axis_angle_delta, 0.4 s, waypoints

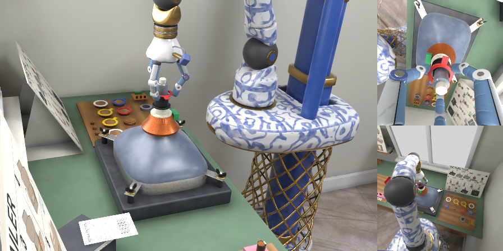R 445 156 262, -1 0 -100, 96 -29 -1, 48, tips 0 -31 147, 28 17 146, -28 16 147. Base. Camera 819 1152 711, -37 -81 -46, -92 38 8

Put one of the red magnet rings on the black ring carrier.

position: -0.1 0.1 -0.3; rotation: 0.45 -0.88 0.12 0.1; gripper: 3.4; thumb: 0.0 0.5 -0.1; index: -0.5 -0.4 -0.1; middle: 0.6 -0.3 -0.2
